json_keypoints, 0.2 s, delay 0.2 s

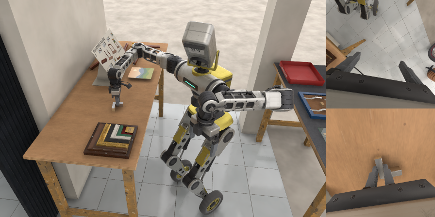R 375 -368 31, 1 0 -100, 54 84 0, 17. L 343 354 247, 0 0 -100, 0 100 0, 110. Base. Camera 877 843 970, -46 -65 -61, -82 57 1
{"right": {"points": [374.2, -367.3, 150.5, 364.7, -383.3, 30.5, 385.0, -352.0, 30.6]}, "left": {"points": [343.0, 353.5, 366.7, 343.0, 418.5, 246.7, 343.1, 288.5, 246.7]}, "base": [0.0, 0.0, 0.000]}

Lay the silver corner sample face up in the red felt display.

{"right": {"points": [374.7, -366.4, 166.5, 367.0, -379.9, 46.5, 383.7, -353.7, 46.6]}, "base": [0.2, 0.0, 0.000]}
